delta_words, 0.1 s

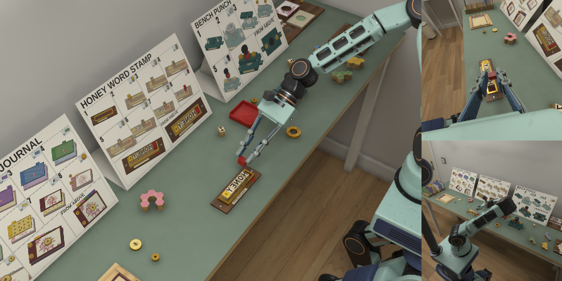R 111 1069 978, -57 61 -55, -75 -13 65, 23. Base. Camera 1175, 1 72 69, 100 -1 0

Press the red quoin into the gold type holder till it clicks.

R right 19 down 17 away 10 ccw 4 close 10 B500500500
